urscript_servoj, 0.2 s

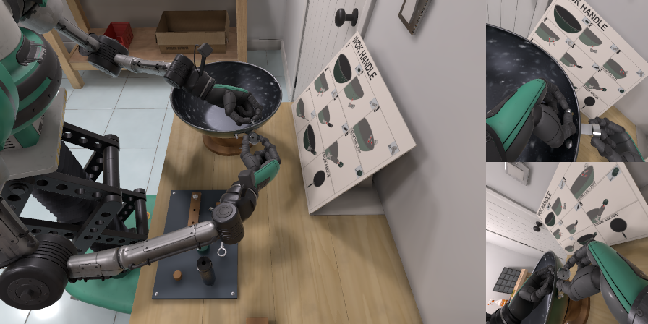R joints 3 25 4 97 101 -54 25, 495 -175 156, 4 100 1, 97 -4 -23, 11, tips 16 29 125, 15 64 125, 7 45 63, -10 43 56, -22 42 51. L joints 31 16 -52 104 5 -53 117, 514 -113 145, 26 -87 -42, -88 -39 26, 1, tips 18 -35 106, 18 -57 108, 6 -44 64, -10 -41 57, -22 -41 52. Torso joints 304. Base. Camera 341 -603 646, 17 60 -78, 96 -29 -1
servoj([0.0440, 0.4415, 0.0711, 1.6924, 1.7671, -0.9386, 0.4406]) # right
rq_move(227) # right
set_thumb([0.016, 0.029, 0.125]) # right
set_index([0.015, 0.064, 0.125]) # right
set_middle([0.007, 0.045, 0.063]) # right
set_ring([-0.010, 0.043, 0.056]) # right
set_little([-0.022, 0.042, 0.051]) # right
servoj([0.5412, 0.2789, -0.9009, 1.8203, 0.0901, -0.9240, 2.0447]) # left
rq_move(253) # left
set_thumb([0.018, -0.035, 0.106]) # left
set_index([0.018, -0.057, 0.108]) # left
set_middle([0.006, -0.044, 0.064]) # left
set_ring([-0.010, -0.041, 0.057]) # left
set_little([-0.022, -0.041, 0.052]) # left
set_torso([0.304])
set_base([0.000, 0.000, 0.0000])

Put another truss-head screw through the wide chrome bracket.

rq_move(255) # right
set_thumb([0.020, 0.066, 0.109]) # right
set_index([0.022, 0.027, 0.107]) # right
set_ring([-0.011, 0.043, 0.055]) # right
set_little([-0.021, 0.041, 0.052]) # right
servoj([0.5406, 0.2739, -0.9025, 1.8140, 0.0852, -0.9216, 2.0455]) # left
rq_move(254) # left
set_thumb([0.018, -0.038, 0.105]) # left
set_index([0.019, -0.054, 0.106]) # left
set_middle([0.006, -0.045, 0.065]) # left
set_ring([-0.010, -0.041, 0.058]) # left
set_little([-0.021, -0.041, 0.052]) # left
